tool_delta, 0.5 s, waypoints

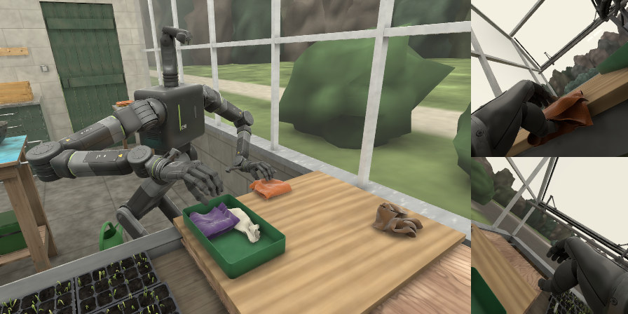R -77 349 642, 62 71 -32, 63 -70 -34, 50, tips 15 15 125, 21 79 125, 4 79 126, -12 80 122, -28 81 110. L 117 579 1174, 47 53 -71, -30 85 44, 37, tips 15 -19 124, 21 -71 125, 4 -72 125, -13 -77 122, -28 -90 109. Base. Camera 1379, -1 36 93, 100 4 0

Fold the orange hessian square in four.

R500500500500500500501t500500500i500500500m500500500r500500500l500500500 L500506499500500500485t500494500i500510500m500510500r500512500l500500500 B500500500
